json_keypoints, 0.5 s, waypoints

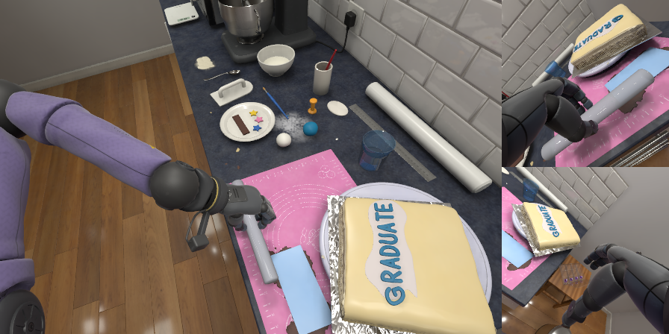R 414 11 225, 0 0 -100, 100 0 0, 83, tips 17 -11 104, 26 92 107, 7 92 107. L 433 357 72, 0 -1 -100, -100 1 0, 20, tips 17 -21 105, 26 -57 106, 7 -57 106. Camera 411 131 566, 11 59 -80, 94 -32 -11
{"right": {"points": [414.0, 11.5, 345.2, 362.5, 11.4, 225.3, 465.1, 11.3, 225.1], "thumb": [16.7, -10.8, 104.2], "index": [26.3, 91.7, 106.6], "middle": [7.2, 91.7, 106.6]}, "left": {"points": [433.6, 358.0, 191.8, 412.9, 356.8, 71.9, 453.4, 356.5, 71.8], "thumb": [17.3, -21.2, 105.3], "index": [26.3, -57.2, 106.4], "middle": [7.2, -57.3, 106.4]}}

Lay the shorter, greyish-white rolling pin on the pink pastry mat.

{"right": {"points": [413.9, 10.7, 345.3, 362.5, 10.6, 225.3, 465.1, 10.5, 225.3]}, "left": {"points": [432.8, 441.1, 166.1, 418.7, 440.2, 46.2, 444.2, 440.2, 45.9], "thumb": [18.2, -34.9, 102.0], "index": [26.3, -47.6, 102.8], "middle": [7.2, -52.7, 104.8]}}
